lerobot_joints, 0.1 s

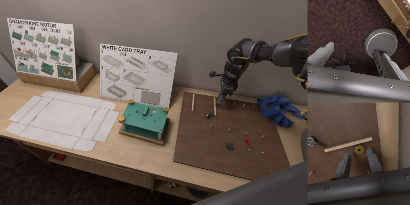R joints 95 50 -126 67 -61 15 -127, 552 -535 58, 0 0 -100, 84 -54 0, 37. L joints 4 123 4 139 -68 27 145, 296 458 311, 0 0 -100, 0 -100 0, 110. Torso joints 754. Base. Head -17 48. Camera 126 -23 648, 64 -19 -75, -29 -96 0
{"right_j1.pos": 94.8, "right_j2.pos": 49.6, "right_j3.pos": -125.9, "right_j4.pos": 67.2, "right_j5.pos": -61.0, "right_j6.pos": 14.9, "right_j7.pos": -127.0, "right_grip.pos": 34, "left_j1.pos": 3.8, "left_j2.pos": 123.3, "left_j3.pos": 4.3, "left_j4.pos": 139.0, "left_j5.pos": -68.2, "left_j6.pos": 27.3, "left_j7.pos": 144.5, "left_grip.pos": 100, "t1.pos": 754.0, "forward.pos": 0.0, "left.pos": 0.0, "turn_left.pos": 0.0, "pan.pos": -16.9, "tilt.pos": 48.2}

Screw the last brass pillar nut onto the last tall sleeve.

{"right_j1.pos": 94.0, "right_j2.pos": 49.5, "right_j3.pos": -125.9, "right_j4.pos": 66.7, "right_j5.pos": -60.1, "right_j6.pos": 14.7, "right_j7.pos": -127.2, "right_grip.pos": 34, "left_j1.pos": 3.8, "left_j2.pos": 123.4, "left_j3.pos": 4.3, "left_j4.pos": 139.0, "left_j5.pos": -68.2, "left_j6.pos": 27.3, "left_j7.pos": 144.5, "left_grip.pos": 100, "t1.pos": 754.1, "forward.pos": 0.0, "left.pos": 0.0, "turn_left.pos": 0.0, "pan.pos": -16.9, "tilt.pos": 48.3}
